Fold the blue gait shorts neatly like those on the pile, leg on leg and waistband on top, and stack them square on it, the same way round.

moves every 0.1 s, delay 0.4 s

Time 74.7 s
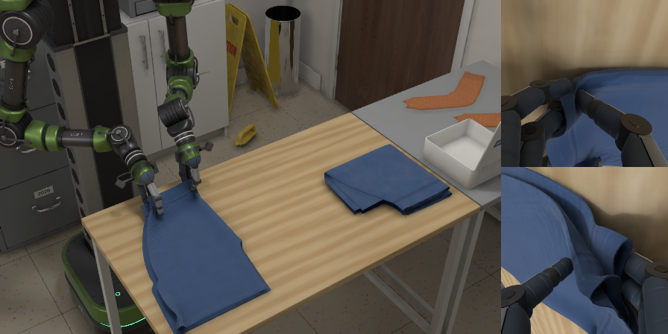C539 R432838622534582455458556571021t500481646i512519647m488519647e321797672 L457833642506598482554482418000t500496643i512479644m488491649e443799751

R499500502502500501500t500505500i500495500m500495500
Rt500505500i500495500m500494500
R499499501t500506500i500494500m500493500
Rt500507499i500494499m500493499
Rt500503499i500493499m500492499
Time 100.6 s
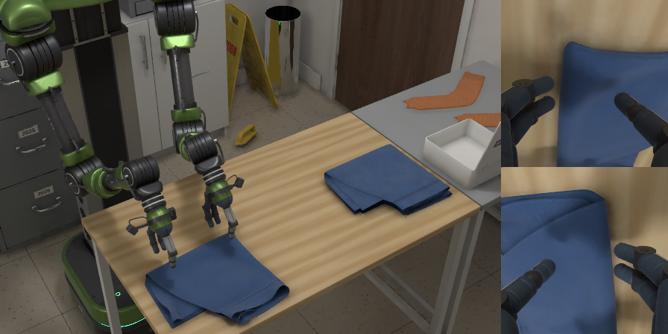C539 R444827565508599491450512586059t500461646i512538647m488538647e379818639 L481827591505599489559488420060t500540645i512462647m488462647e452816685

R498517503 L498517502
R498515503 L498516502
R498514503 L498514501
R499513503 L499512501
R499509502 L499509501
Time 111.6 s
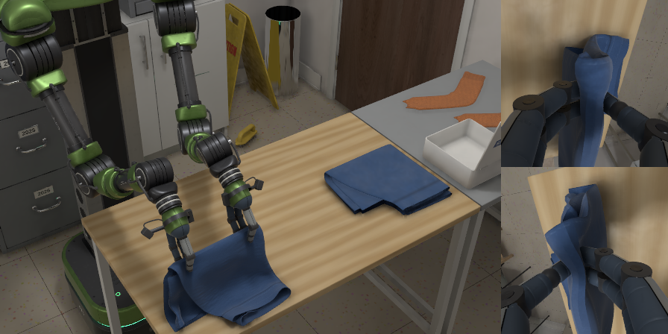C539 R460810542518595473454532583004t500481644i512501647m488502646e391808626 L497810567517595473556468423005t500520645i512497646m488497646e459805669

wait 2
R499498500
hold
R499496500 L501497502
R499492501e501493498 L501492502e501494500
R499485501e501486499 L501485502e501487500
R499477501e501478499 L501477501e501479500
R499470501e502473498 L500470501e501473499
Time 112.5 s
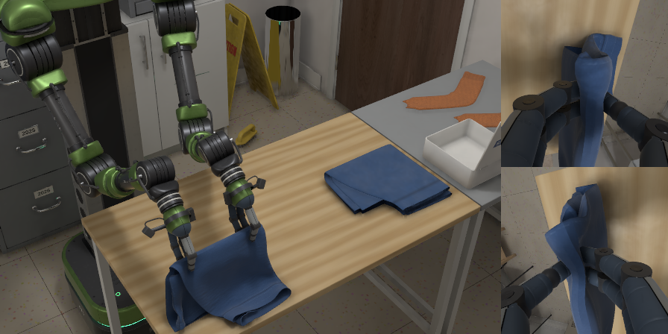C539 R462808540518595473454532583004t500481644i512501647m488502646e392806624 L498808565517595473556468424005t500520645i512497646m488497646e460803667

R499466501e502470497 L500466501e501471498
R499467500e502470497 L500467501e501471498
R499469500e501471498 L501469501e501472499
R499471500e501472498 L501471501e501472499
R499471501e501472498 L501471502e501473499
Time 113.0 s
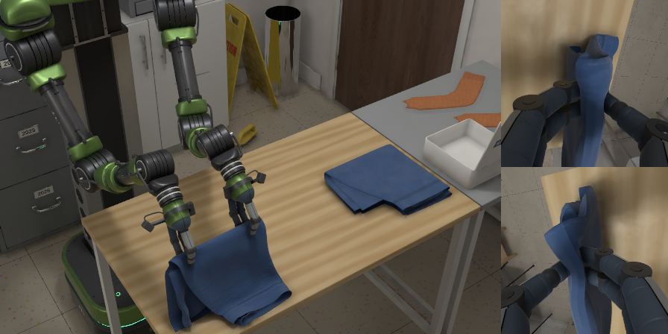C539 R462802540518595473454532583004t500481644i512501647m488502646e393800624 L498802565517595473556468424005t500520645i512497646m488497646e460797667

R499473501e501473499 L500472502e501473500
R499472501e501472499 L500472502e501473500
R499472501e500472499 L500472501e501473500
R499472501e500472499 L500472501e501473500
R499472501e501472499 L501471501e501472499
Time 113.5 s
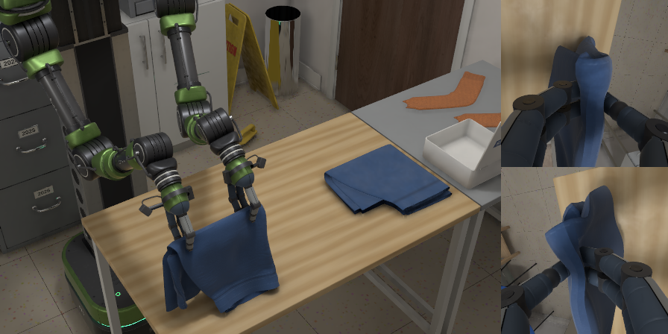C539 R462790540518595473454532583004t500481644i512501647m488502646e393789623 L498790565517595473556468424005t500520645i512497646m488497646e460786666

R499472500e501472499 L501471502e501472500
R499471500e501471498 L501471502e501472500
R499471501e501471498 L500471502e501472500
R498474501e500472499 L500473501e500473500
R498479501e499475501 L500478501e500475502
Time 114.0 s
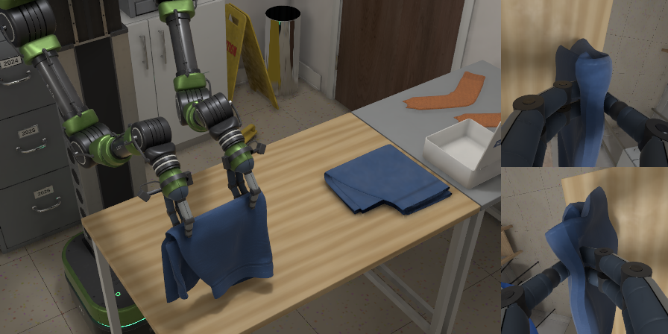C539 R462779540518595473454532583004t500481644i512501647m488502646e393778624 L498779565517595473556468424005t500520645i512497646m488497646e460775666

R498486501e499482500 L500486501e500483502
R499493501
hold
hold
hold
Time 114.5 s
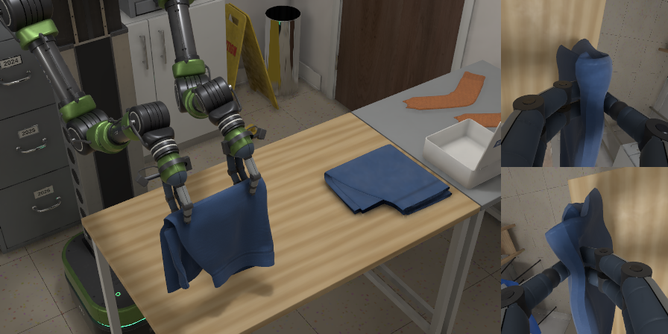C539 R462768540518595473454532583004t500481644i512501647m488502646e393767624 L498768565517595473556468424005t500520645i512497646m488497646e460764667

hold
hold
hold
hold
hold
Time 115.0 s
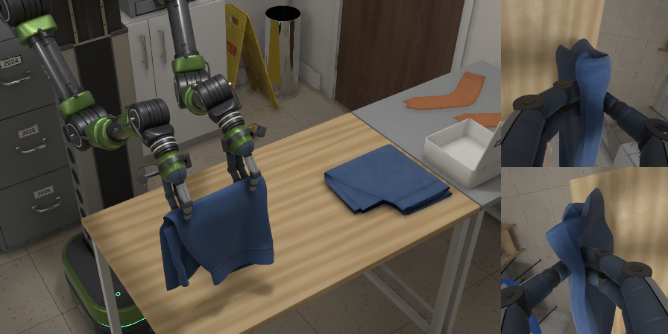C539 R462767540518595473454532583004t500481644i512501647m488502646e392765624 L498767565517595473556468424005t500520645i512497646m488497646e460762667

hold
hold
hold
hold
hold
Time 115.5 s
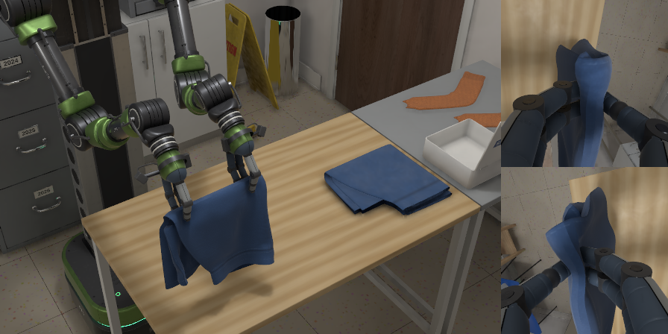C539 R462767540518595473454532583004t500481644i512501647m488502646e392765624 L498767565517595473556468424005t500520645i512497646m488497646e460762667

hold
hold
hold
hold
hold
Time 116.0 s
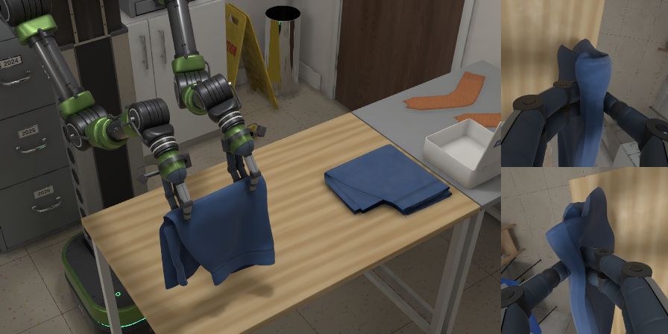C539 R462767540518595473454532583004t500481644i512501647m488502646e392765624 L498767565517595473556468424005t500520645i512497646m488497646e460762667

hold
hold
hold
hold
hold
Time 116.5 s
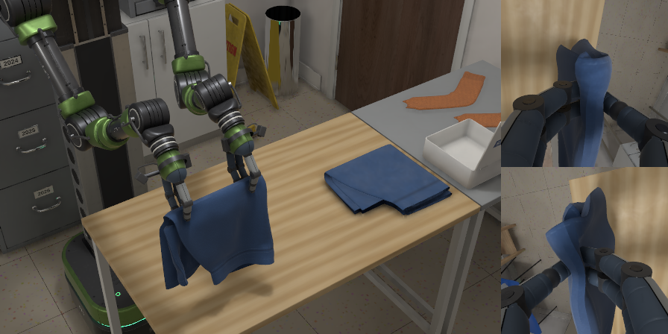C539 R462767540518595473454532583004t500481644i512501647m488502646e392765624 L498767565517595473556468424005t500520645i512497646m488497646e460762667

hold
hold
hold
hold
hold
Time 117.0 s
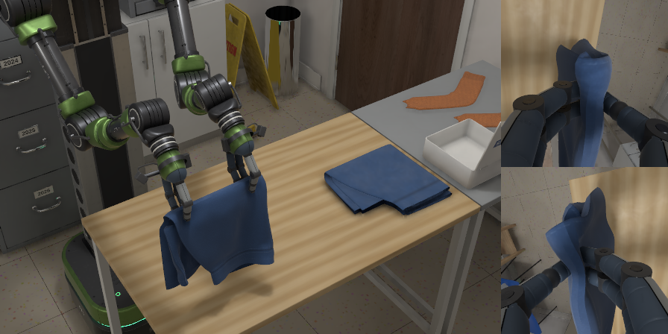C539 R462767540518595473454532583004t500481644i512501647m488502646e392765624 L498767565517595473556468424005t500520645i512497646m488497646e460762667

hold
hold
B500502500
B500507500
B500515500
B500522500
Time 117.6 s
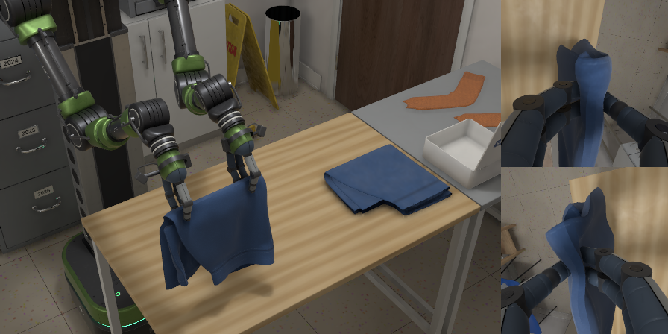C539 R462767540518595473454532583004t500481644i512501647m488502646e392765624 L498767565517595473556468424005t500520645i512497646m488497646e460762667

B500529500
B500536500
L502498503499500500500 B500542499
B499547499
B499552499
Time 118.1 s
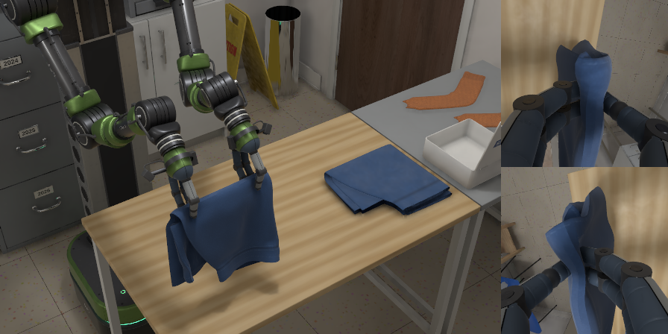C539 R467767544519595473454533583004t500481644i512501647m488502646e397765627 L503767568517595473556468423005t500520645i512497646m488497646e464762670

B500558500
B500562499
B500566499
B499569499
B499572500
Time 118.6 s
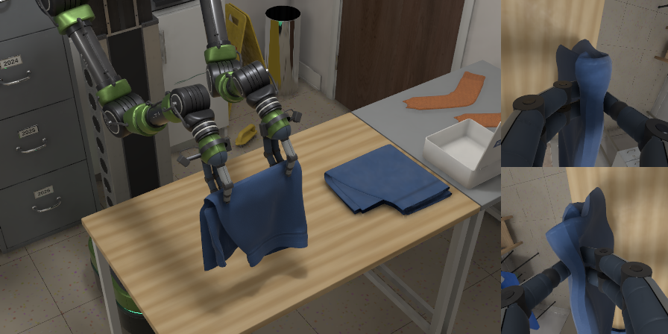C539 R486767557519595473454533583004t500481644i512501647m488502646e415765640 L523767582517595472556468423005t500520645i512497646m488497646e482762683

R499498501 B499573500
B500574499
B500575499
B500575499
B499574500
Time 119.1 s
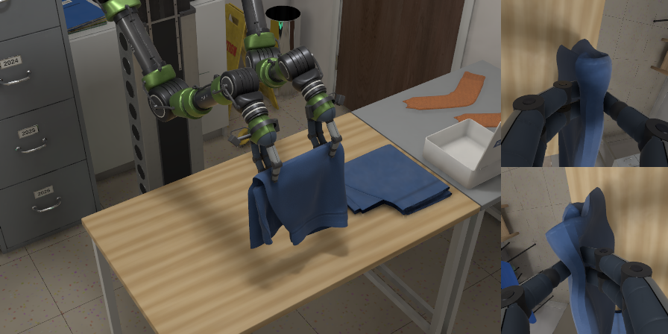C539 R516767577518595473454533583004t500481644i512501647m488502646e444765659 L553767601517595472556468423005t500520645i512497646m488497646e511762702

B499572499
B500570499
B500567499
B500563500
B499559500
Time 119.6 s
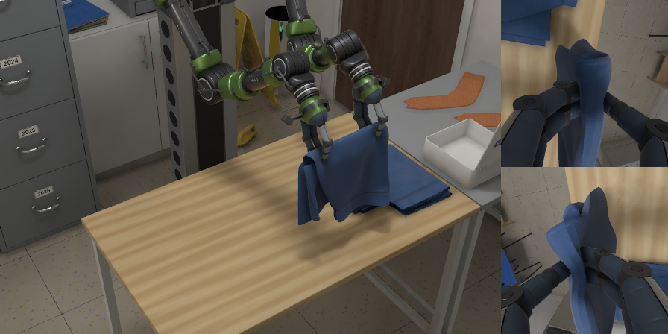C539 R548767598518595473455532583004t500481644i512501647m488502646e476764680 L585767622516595472555468423005t500520645i512497646m488497646e544762723

B500555500
B500550499
B500543499
B499537500
B499531500
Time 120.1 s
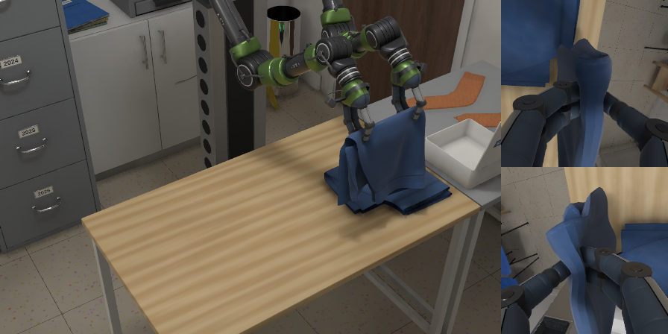C539 R576767616518595473455532583004t500481644i512501647m488502646e505764699 L613767640516595472555468423005t500520645i512497646m488497646e572762741

B500525500
B500518499
B500510500
hold
hold
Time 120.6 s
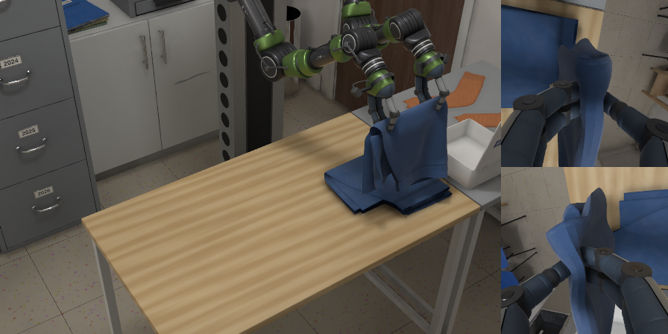C539 R593767627518595473455533583004t500481644i512501647m488502646e523764711 L630767652516595472555468423005t500520645i512497646m488497646e591762753

hold
hold
hold
L502499503
hold
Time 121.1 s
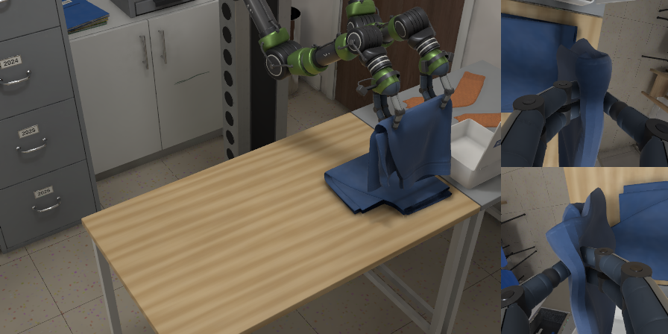C539 R596767629518595473455533583004t500481644i512501647m488502646e527764714 L633767653516595472555468423005t500520645i512497646m488497646e595762756

hold
hold
R499499501 L499499501
hold
hold
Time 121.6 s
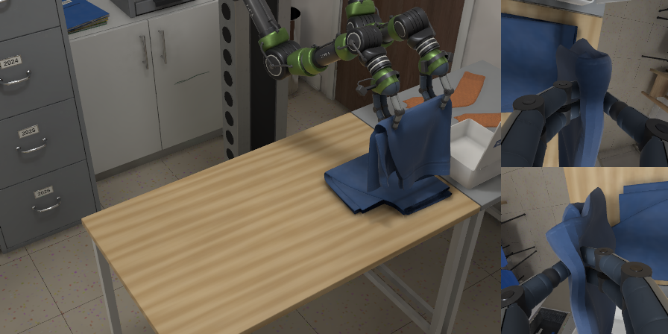C539 R596767629518595473455533583004t500481644i512501647m488502646e527764713 L633767653516595472555468423005t500520645i512497646m488497646e595762756

hold
hold
hold
hold
hold
hold
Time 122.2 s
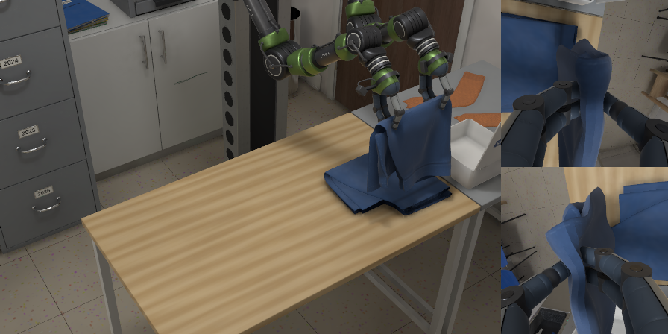C539 R596767629518595473455533583004t500481644i512501647m488502646e527764714 L633767653516595472555468423005t500520645i512497646m488497646e595762756

hold
hold
hold
hold
hold
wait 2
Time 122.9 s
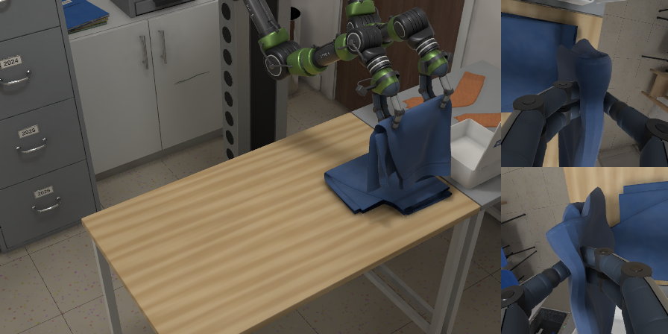C539 R596767629518595473455533583004t500481644i512501647m488502646e527764714 L633767653516595472555468423005t500520645i512497646m488497646e595762756

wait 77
Ri500481489
hold
hold
hold
hold
hold
hold
hold
hold
hold
hold
hold
hold
hold
hold
hold
hold
hold
hold
hold
hold
hold
hold
hold
hold
hold
hold
hold
hold
hold
hold
hold
hold
hold
hold
hold
hold
hold
hold
hold
hold
hold
hold
hold
hold
R500501502 L501501502
R500504503 L501504503
R501508504 L502507504500500499500
R501510505 L503509505
R502512505499500500500 L503511505500501498500
R502513505 L504513505
R501514505 L503514504
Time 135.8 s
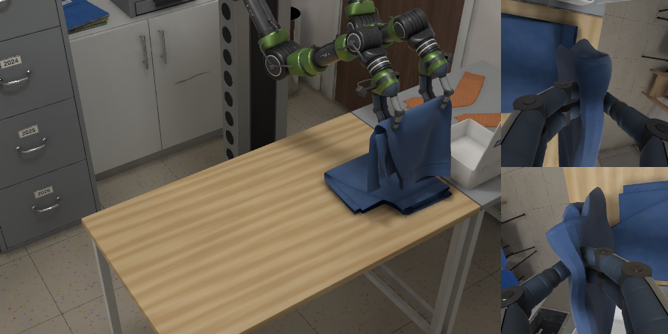C539 R596768629518595473455533583004t500481644i512501647m488502646e527765714 L633768653516595472555468423005t500520645i512497646m488497646e595762756

R501516505 L503516504500500499500
R500516504499500500500 L502516504
R500517504 L501517504499501499500
R499517504 L501516503
R499517503 L500517503499502499500
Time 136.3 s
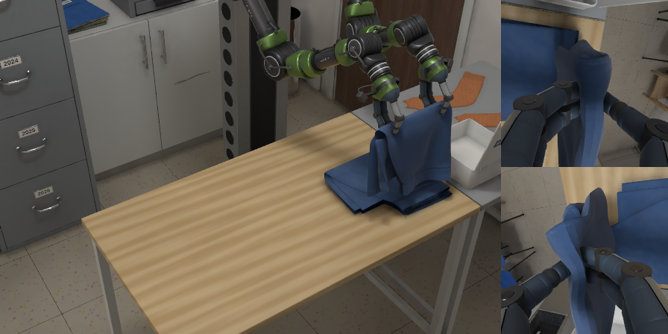C539 R597773631518594472455533583004t500481644i512501647m488502646e526767716 L634773655518594472554467422005t500520645i512497646m488497646e595764759

R498516503499501499500 L500516503
R498516502 L499516503
R498515503 L499515503
R498514502 L499513503499500499500
R498511502 L499511503
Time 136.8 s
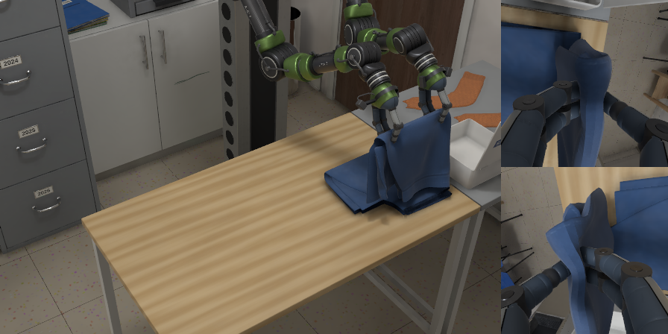C539 R597781632518594472455533583004t500481644i512501647m488502646e524769719 L635781655518594471553466422005t500520645i512497646m488497646e594767762

R497509502 L499509503
R498506502499500500500
hold
hold
hold
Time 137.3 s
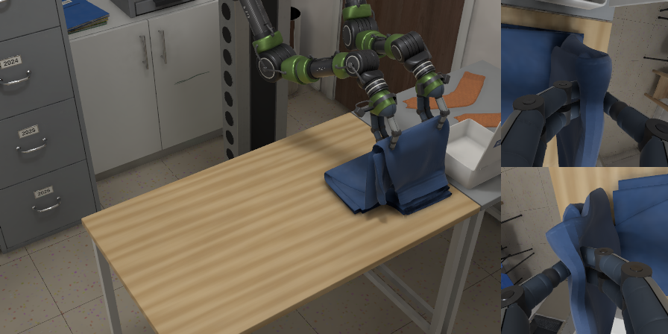C539 R597787633518594471456534583004t500481644i512501647m488502646e522771721 L634787656519594471552465422005t500520645i512497646m488497646e593769765

hold
hold
hold
hold
hold
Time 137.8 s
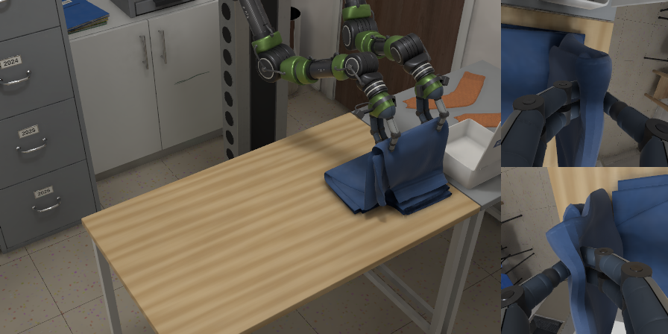C539 R597788633518594471455535583004t500481644i512501647m488502646e521772722 L634788656519594471552465422005t500520645i512497646m488497646e593770766

hold
hold
hold
hold
hold
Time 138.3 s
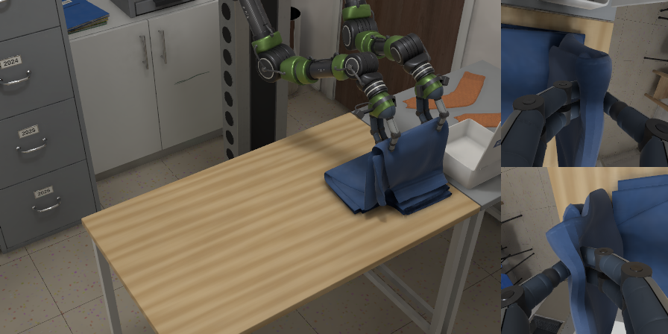C539 R597788633518594471455535583004t500481644i512501647m488502646e521772722 L634788656519594471552465422005t500520645i512497646m488497646e593770766

hold
R500496498499500499500 L500496500499500499500
R501493496 L501494498498500499500
R502492495498500498500 L502493497
R503492494497500498500 L503493496497500498500
R503495494 L503495496
R503496494497500499500 L503497497497500498500
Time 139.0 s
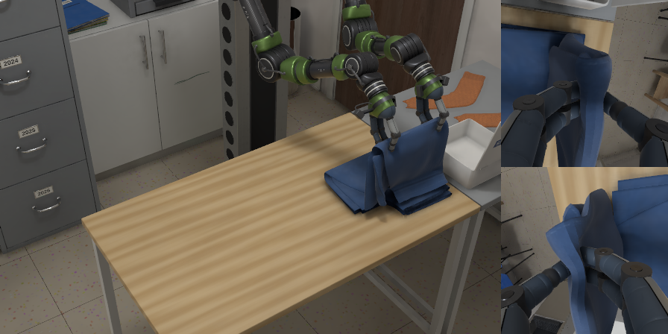C539 R597788633519594471455535582004t500481644i512501647m488502646e521772722 L634788656519594471552465422005t500520645i512497646m488497646e593770766

R502498494498500499500 L502498497
R502499495498500498500 L502500498498500499500
R501501496498500498500 L501501499498500499500
R500503498 L501503500498500499500
R499505501498501499500 L500505502498500498500
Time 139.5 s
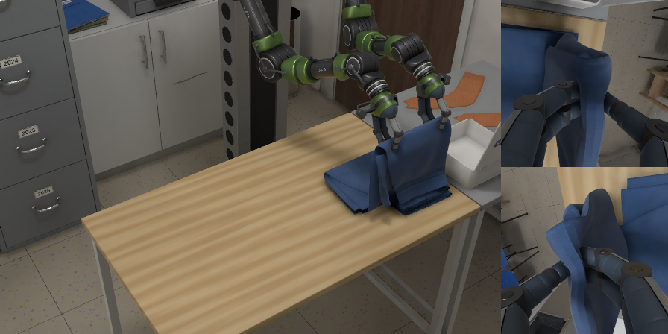C539 R598786630520593468456538581004t500481644i512501647m488502646e522771721 L636786654521592468551462423005t500520645i512497646m488498646e593769765

R497507503 L499507503
R496509505498500499500 L497508505
R495509506498500499500 L496508506498500499500
R494508507498500499500 L495508508
R493507509 L494508510498500499500
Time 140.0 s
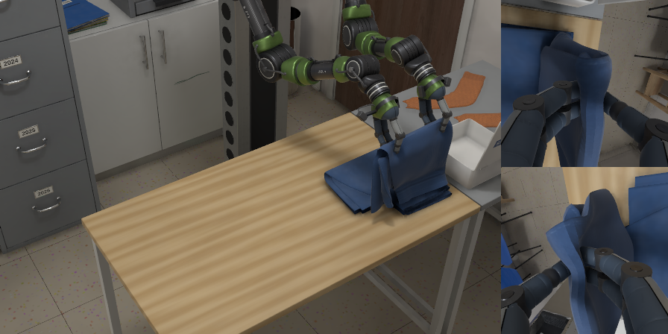C539 R599787629522591466457541580004t500481644i512501647m488502646e522771721 L636787653522591465551459424005t500520645i512497646m488498646e593770766

R492507511498500499500 L494507511
R492507511 L494507511498500499500
R492508511 L494507511
R492507511499500499500 L494507511499500499500
R492508511 L494507511499500499500
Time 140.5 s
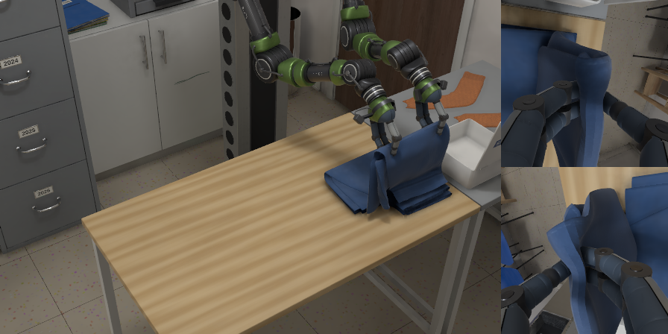C539 R598791631523590464457543580004t500481644i512501647m488502646e519774724 L635791656523590464550457425005t500520645i512497646m488498646e592772770

R492508511498500499500 L494508511
R492508510 L494508511498500499500
R493507510498501499500 L494508510
R493507510 L494508510498500499500
R493508510499500499500 L494508510
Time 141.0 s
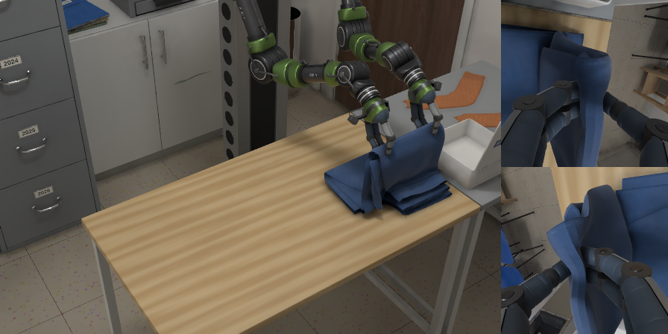C539 R595795635524590463457544579004t500481644i512501646m488502646e515777729 L632795659524589462550455426005t500520645i512497646m488498646e590775775

R493508509498500499500 L494507509499500499500
R493508508 L495507509499500499500
R494508508 L495507508
R495507507499500499500 L496507508499500499500
R496505505 L497505506
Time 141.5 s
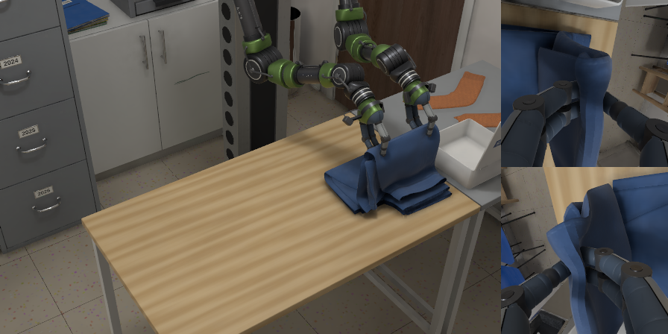C539 R593798639525589461458546578004t500481644i512501646m488502646e511780733 L630798663525588460549453426005t500520645i512497646m488498646e588778780

hold
hold
hold
hold
hold
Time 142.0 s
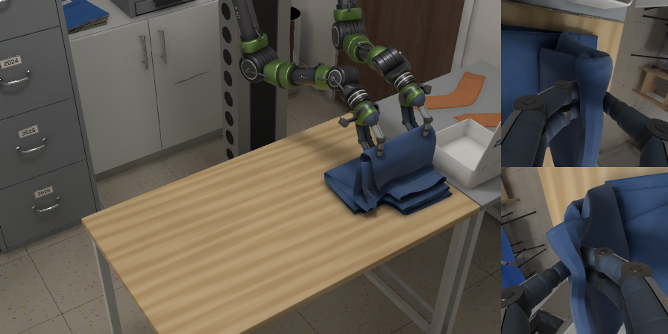C539 R591802642526588460459548577004t500481644i512501646m488502646e508781737 L628802666526588460548452427005t500520645i512497646m488498646e587780784

hold
R498499501 L499499502
R497500503 L498500504499500499500
R495502506499500500500 L497502506
R494504508 L495504509498500499500
R493505510498500499500 L494505510
R493506510 L493506511498499499500
R492507511498501499500 L493507511
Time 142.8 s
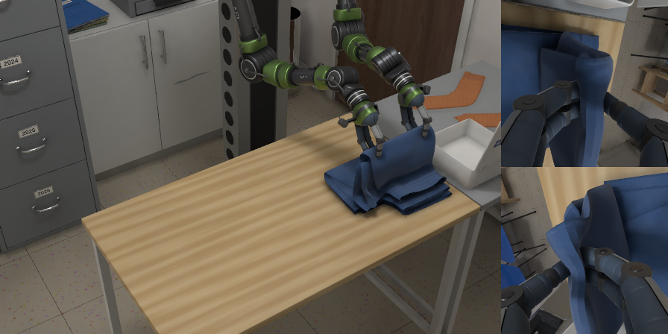C539 R590802642526588459459548577004t500481644i512501646m488502646e508781737 L628802666526588459548452427005t500520645i512497646m488498646e587780785

R492508511498501499500 L493508512498500498500
R492508512498500498500 L493508513
R491509513498500498500 L492509514498500498500
R491510513498500498500 L492510514498500499500
R490511514498500499500 L492511514497500499500
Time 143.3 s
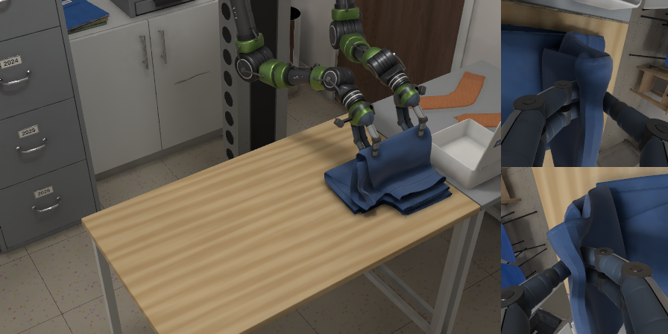C539 R588804646527587458459550576004t500481644i512501646m488502646e504783741 L626804670527586458548450428005t500520645i512497646m488498646e585782789

R490512514497500499500 L492512514497500499500
R490513514497500498500 L491513514497500498500
R490514514497500498500 L491514514
R490515514497500498500 L491515515498500498500
R490516514497500498500 L491515515497500498500
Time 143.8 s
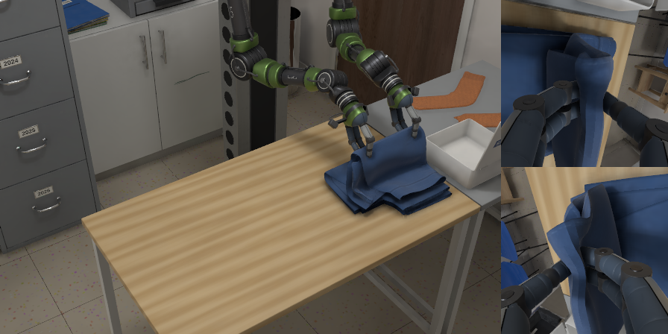C539 R585808651529585456460553575003t500481644i512501646m488502646e499785746 L623808675528585455547447430005t500520645i512497646m488498645e583784796

R491515514497500498500 L491516515497500498500
R491516514497500498500 L491515514497500498500
R490516514497501498500 L491516514497500498500
R490517513497501498500 L491516514497500498500
R491517513497500498500 L492517514497500498500
